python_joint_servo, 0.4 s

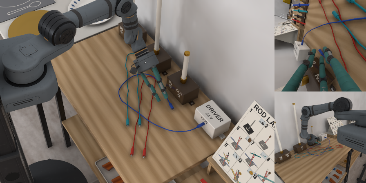R joints -22 0 90 79 123 -63 -146, 600 -28 50, 19 -76 -62, -91 10 -40, 33. Torso joints 894. Base. Camera 46 -1121 1523, 24 60 -76, 93 -36 1
arm.servo_j([-0.385, -0.002, 1.571, 1.382, 2.150, -1.102, -2.541])
arm.gripper.move(0.033)
torso.move(0.894)
base.move(0.000, 0.000, 0.000)

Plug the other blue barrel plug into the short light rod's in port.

arm.servo_j([-0.363, 0.021, 1.632, 1.236, 2.180, -1.124, -2.638])
arm.gripper.move(0.026)
